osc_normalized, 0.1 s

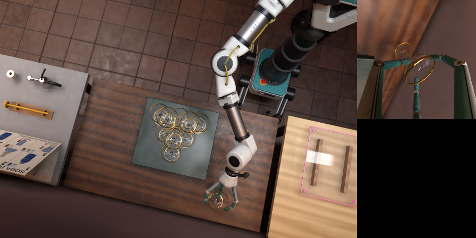R 870 -214 143, 67 -1 -74, 74 -2 67, 70, tips 0 -27 200, 42 25 200, -42 24 199. Base. Camera 780 -413 1517, -16 -5 -99, -28 96 -1

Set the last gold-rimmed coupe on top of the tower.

[-0.061, -0.055, 0.126, -0.003, 0.011, -0.043, 0.37, 0.000, 0.000, 0.000, 0.000, 0.000, 0.000, 0.000, 0.000, 0.000, 0.000, 0.000, 0.000]
